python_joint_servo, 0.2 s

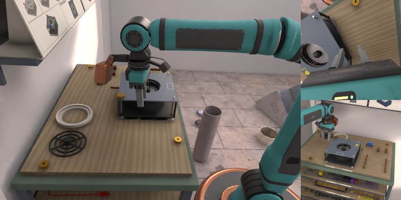R joints 4 -5 100 -1 91 1, 580 -37 140, -10 -1 -99, 9 100 -1, 41. Camera 529 585 560, 3 -83 -56, -99 -8 7
arm.servo_j([0.065, -0.093, 1.749, -0.012, 1.585, 0.026])
arm.gripper.move(0.041)

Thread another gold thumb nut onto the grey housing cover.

arm.servo_j([0.014, -0.214, 1.895, -0.002, 1.533, -0.265])
